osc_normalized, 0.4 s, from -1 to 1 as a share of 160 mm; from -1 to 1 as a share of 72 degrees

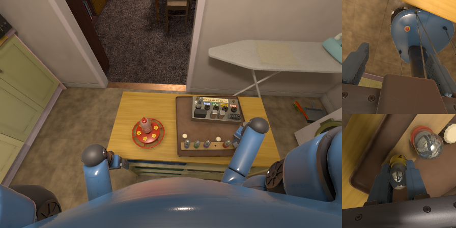R 323 -400 57, 0 0 -100, 75 66 0, 25. L 248 241 117, 0 0 -100, 0 -100 0, 94. Base. Camera 97 -7 836, 50 -5 -86, -10 -100 0

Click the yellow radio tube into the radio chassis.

[0.108, 0.011, 0.300, -0.020, -0.035, -0.099, 1.00, 0.000, 0.000, 0.000, 0.000, 0.000, 0.000, -1.00, 0.000, 0.000, 0.000]
